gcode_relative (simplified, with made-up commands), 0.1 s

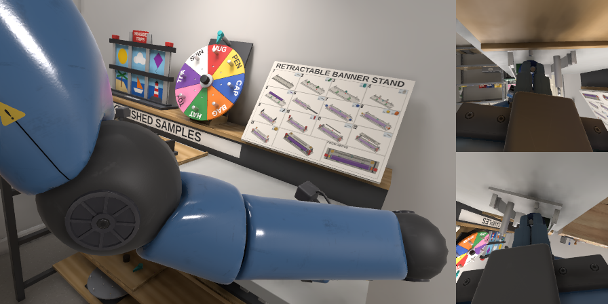R 511 -396 957, 29 75 -60, -91 3 -41, 6. L 522 -13 959, 12 -76 -64, 98 -2 20, 7. Base. Camera 106 -504 1258, 82 47 -32, 54 -83 15

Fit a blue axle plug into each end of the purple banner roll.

T1 G91 G1 X0.5 Y4.5 Z0.0 A0.0 B0.0 C0.0 S0.0
T2 G91 G1 X-0.2 Y-4.9 Z-0.1 A0.0 B0.0 C0.0 S0.1
